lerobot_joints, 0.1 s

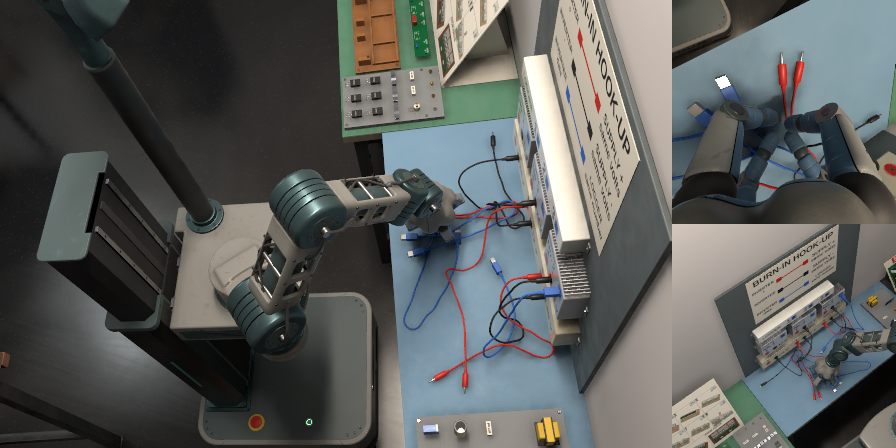R joints 57 -92 25 115 -12 22 18, 466 163 40, 13 33 -93, 90 35 25, 19, tips 0 -24 155, 14 0 151, 0 14 151, -23 0 155. Torso joints 524. Base. Camera 469 -579 1377, -15 48 -87, 99 3 -16
{"j1.pos": 57.3, "j2.pos": -92.2, "j3.pos": 25.0, "j4.pos": 114.7, "j5.pos": -12.2, "j6.pos": 22.1, "j7.pos": 18.2, "grip.pos": 12, "thumb_x.pos": 0.0, "thumb_y.pos": -24.4, "thumb_z.pos": 155.1, "index_x.pos": 14.1, "index_y.pos": 0.0, "index_z.pos": 150.6, "middle_x.pos": 0.0, "middle_y.pos": 13.6, "middle_z.pos": 150.6, "ring_x.pos": -22.5, "ring_y.pos": 0.0, "ring_z.pos": 154.7, "t1.pos": 524.5, "forward.pos": 0.0, "left.pos": 0.0, "turn_left.pos": 0.0}

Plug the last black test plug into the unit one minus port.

{"j1.pos": 57.3, "j2.pos": -92.1, "j3.pos": 25.0, "j4.pos": 114.6, "j5.pos": -12.3, "j6.pos": 22.2, "j7.pos": 18.1, "grip.pos": 20, "thumb_x.pos": 0.0, "thumb_y.pos": -26.9, "thumb_z.pos": 156.6, "index_x.pos": 26.0, "index_y.pos": 0.0, "index_z.pos": 155.8, "middle_x.pos": 0.0, "middle_y.pos": 25.5, "middle_z.pos": 155.8, "ring_x.pos": -27.5, "ring_y.pos": 0.0, "ring_z.pos": 156.7, "t1.pos": 524.4, "forward.pos": 0.0, "left.pos": 0.0, "turn_left.pos": 0.0}
